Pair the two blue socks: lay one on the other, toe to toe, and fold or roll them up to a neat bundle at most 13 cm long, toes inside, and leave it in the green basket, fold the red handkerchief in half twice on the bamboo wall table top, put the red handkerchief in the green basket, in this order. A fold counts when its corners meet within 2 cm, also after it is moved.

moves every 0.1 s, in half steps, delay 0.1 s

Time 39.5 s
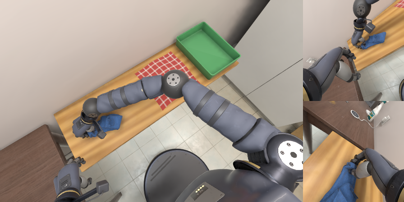C570 R426679277502600501413502451005t515533625i524553626m507551627r490540566l479539560e519608306 L440645237500600500558500418050t515486624i524421626m506421625r490460566l479460559e419606144

Rt501509498i499497499m499495497
Rt502516496i498495498m498492496r500500498l500500498
Rt503523493i497492497m498489494r500500497
Ri498493497r500500497l501500497
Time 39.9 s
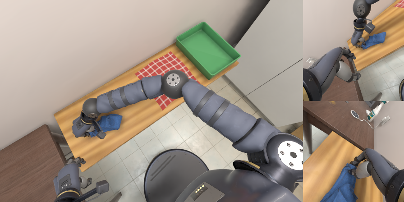C570 R425678277502600501413502451002t514532625i523548625m507549626r490540565l479539559e519608306 L440645237500600500558500418050t515486624i524421626m506421625r490460566l479460559e419606144

R501504502t503523492r500500497
R507484506r500500497l501501497
R515460509r500500497
R531450518496508512500r500500497l500500498e543456547
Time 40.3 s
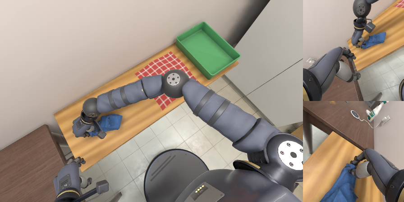C570 R426677278502600501413502451001t514533625i524549625m508549627r490540561l479539556e520607307 L439645237500600500558500418050t515486624i524421626m506421625r490460566l479460559e419606144

R548458522491518525500r500501497l500500498e572452566 Le500490500
R554470521487520527500l500500498e577460562
R548480517488518524500r499501498l500501498e563464543
R543490515489516522500e557480535
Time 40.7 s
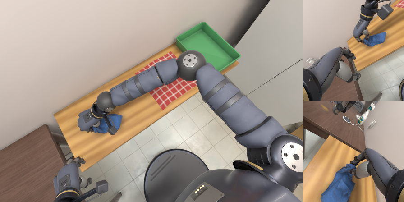C570 R434668282487599496409487461001t514533625i524549625m508550627r491541558l479540553e533597318 L440644238500600500558500418050t515486624i524421626m506421625r490460566l479460559e419605144

R543496511489514520500r500501499l500501499e567518538
R546506512490514519500l500501499e582574536
R546508518493514520500r500501499e594606529
R543508521496516521500r499501499e591612513
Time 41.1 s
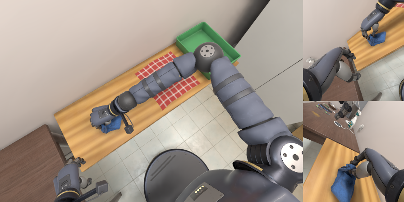C570 R443667284471595491409470473001t514533625i524549625m509550627r490542557l478541551e548602326 L439645237500600500558499418050t515486624i524421626m506421625r490460566l479460559e419605144

R540514518497514519500e582600499
R536518515497512514500t503522493e571578493
R536522514498512512500e560564489
R531520513499510507500e549550487
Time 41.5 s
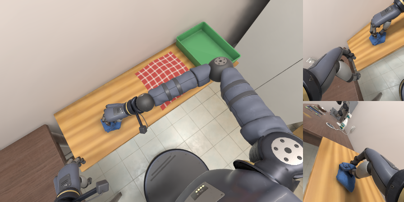C570 R452670288457590492411456484001t514534625i524549625m509550627r490543556l478541551e567623327 L440645237500600500558500418050t515486624i524421626m506421625r490460566l479460559e419605144

R516512508500506504500e527526491
R503504503501502502500e507508497
hold
hold
